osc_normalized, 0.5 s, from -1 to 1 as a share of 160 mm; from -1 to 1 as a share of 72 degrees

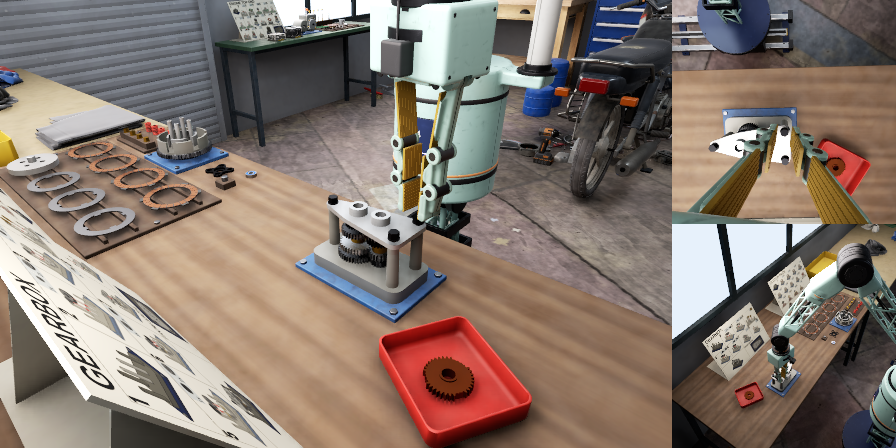R 614 329 964, 0 0 -100, 15 99 0, 25. Base. Camera 1080 636 1245, -61 -61 -50, -69 72 -3

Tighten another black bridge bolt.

[-0.001, 0.006, -0.077, -0.001, -0.002, 0.257, 1.00, 0.000, 0.000, 0.000]
